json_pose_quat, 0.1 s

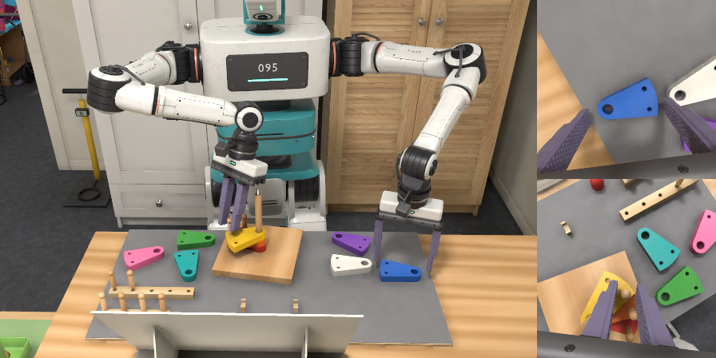R 397 -116 917, 22 -22 -95, -71 -71 0, 27. L 499 279 857, 0 0 -100, -40 -92 0, 108. Base. Camera 1426 -102 1681, -84 7 -53, 9 100 -1
{"right": {"position": [0.397, -0.116, 0.917], "rotation": [0.058, 0.913, -0.378, 0.144], "gripper": 0.027}, "left": {"position": [0.499, 0.279, 0.857], "rotation": [0.000, 0.979, -0.206, -0.001], "gripper": 0.108}, "base": [0.000, 0.000, 0.000]}

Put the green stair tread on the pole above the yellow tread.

{"right": {"position": [0.407, -0.126, 0.939], "rotation": [0.048, 0.921, -0.363, 0.129]}, "left": {"position": [0.498, 0.279, 0.857]}}
